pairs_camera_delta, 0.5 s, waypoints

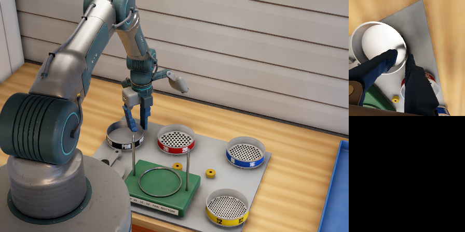R -105 30 1890, -2 81 59, 86 -28 42, 24. Base. Camera 1203, 2 -80 -60

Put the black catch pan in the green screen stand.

position x=-2 y=+16 z=+9 rotation rx=+0.4 ry=-0.2 rz=-0.2 | base forward=+0 left=+0 turn_left=+0.0
